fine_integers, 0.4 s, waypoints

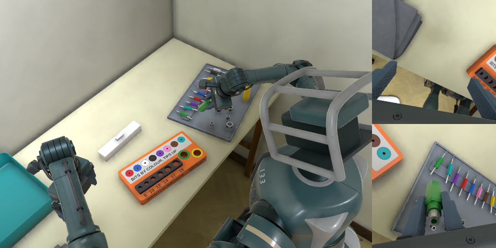R 467 -224 162, 50 -5 -86, 69 -58 44, 23. L 490 352 251, 0 0 -100, 26 -97 0, 110. Base. Camera 7 534 1060, 39 -53 -76, -80 -60 1
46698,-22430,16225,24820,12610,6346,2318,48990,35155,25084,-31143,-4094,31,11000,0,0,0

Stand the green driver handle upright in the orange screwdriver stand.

45016,-6915,12614,28442,12816,670,49,48965,35142,25106,-31151,-4094,30,11000,-24,19,1
